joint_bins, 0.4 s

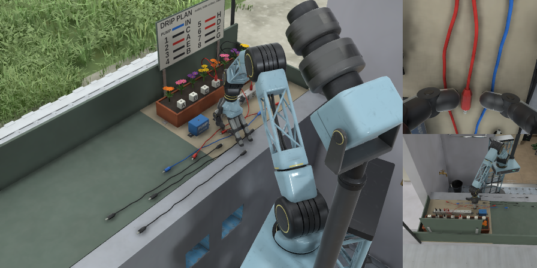R joints 44 42 -5 93 12 48 143, 557 -507 926, 4 9 -99, -95 33 0, 24, tips 0 -25 158, 30 122 159, 0 23 160, -30 122 159. Torso joints 516. Camera -88 957 2276, 36 -67 -65, -88 -47 0

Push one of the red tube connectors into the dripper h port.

127 128 128 128 129 128 130 40 128 128 128 128 128 128 128 127 128 128 128 128 128
